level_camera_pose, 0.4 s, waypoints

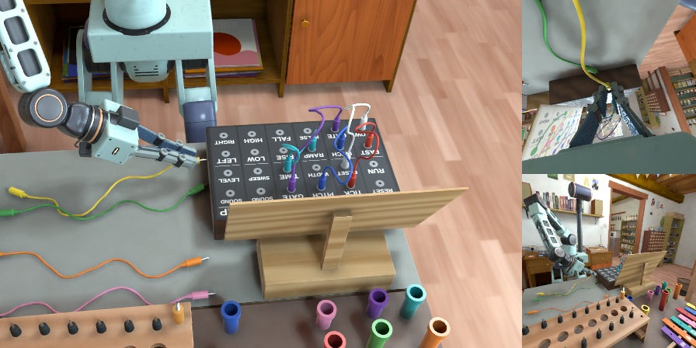R -103 861 774, 79 58 18, -23 2 97, 11. Base. Camera 933, 4 76 65, 100 -5 0
R474715444579558518477502597011 B500500500

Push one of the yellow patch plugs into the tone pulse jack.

R479701449552584514459510591000
